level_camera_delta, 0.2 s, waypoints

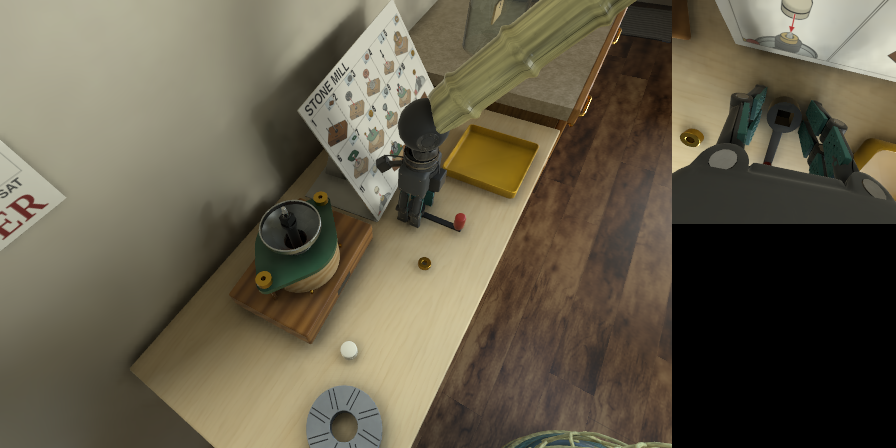R 100 657 489, 0 100 1, 54 -1 84, 54. Camera 675, -9 82 57, 99 12 0

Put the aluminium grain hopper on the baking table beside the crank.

R500487501500500500500
